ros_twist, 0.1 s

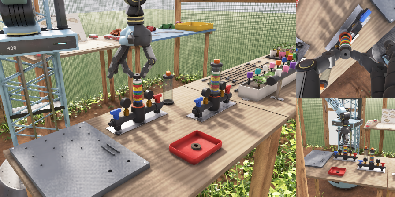R 588 355 190, 0 -1 -100, -60 -80 1, 21, tips 0 -24 175, 30 95 176, 0 21 178, -30 95 175. Camera 1447 -19 459, -83 41 -37, 45 89 -2

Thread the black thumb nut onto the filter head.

twist: {linear: {x: 0.000, y: 0.000, z: -0.025}, angular: {x: 0.00, y: 0.00, z: 0.00}}
gripper: {position: 0.006}
thumb: {thumb_x: 0.000, thumb_y: 0.000, thumb_z: 0.000}
index: {index_x: 0.000, index_y: 0.000, index_z: 0.000}
middle: {middle_x: 0.000, middle_y: 0.000, middle_z: 0.000}
ring: {ring_x: 0.000, ring_y: 0.000, ring_z: 0.000}
